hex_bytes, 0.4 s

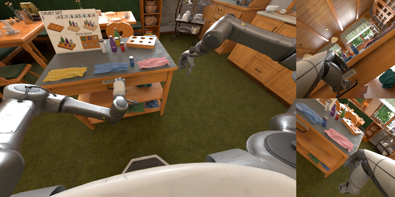R 219 365 502, 3 99 -10, -29 11 95, 55, tips 13 15 134, 25 87 135, 7 87 135, -11 87 132. L -169 480 480, -14 71 69, 14 70 -70, 30, tips 15 -28 135, 25 -74 136, 6 -74 135, -11 -75 131. Base. Camera 1253, 0 79 62, 100 0 0

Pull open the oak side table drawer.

80080080080080080075F80080080080080080080080080080080080067E8709529E47DB7E6B4D800800800800800800800800800800800800800800800
